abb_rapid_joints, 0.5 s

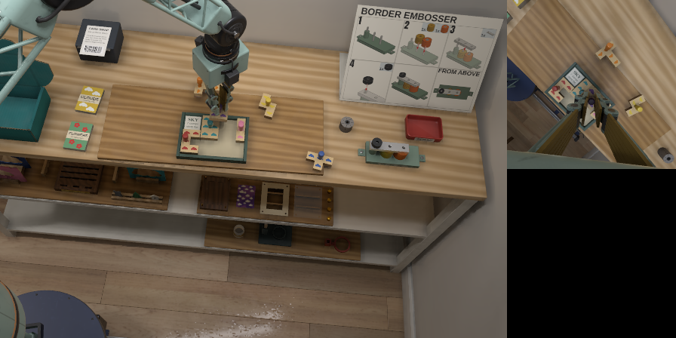R joints 56 53 91 1 37 -85, 506 -708 128, 0 2 -100, 46 -89 -2, 15. Torso joints 284. Base. Camera -320 -619 1375, 44 -11 -89, -14 -99 5
MoveAbsJ [56.4,52.7,91.1,1.3,37.1,-84.9], vmax, fine, tool0;
g_MoveTo 15.0;
Set_torso [284.1];
Set_base [0.0,0.0,0.0];

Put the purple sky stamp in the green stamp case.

MoveAbsJ [57.5,55.5,89.6,-0.3,34.9,-86.3], vmax, fine, tool0;
g_MoveTo 8.2;
Set_base [0.0,0.1,0.0];
